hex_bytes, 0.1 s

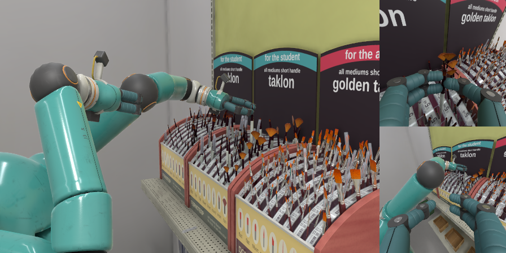R -138 83 871, 32 22 92, 94 7 -34, 24, tips 0 -21 146, 12 20 146, -12 20 146. L 190 150 1233, 91 30 -28, -29 1 -96, 0, tips 0 10 129, 12 -7 130, -12 -7 131. Camera 520, 0 15 99, 100 2 0

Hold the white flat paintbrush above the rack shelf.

7A682284C7D67BD869CF98008008008008008008008008009227FC7A4800800800FFF800800800800800800800800800
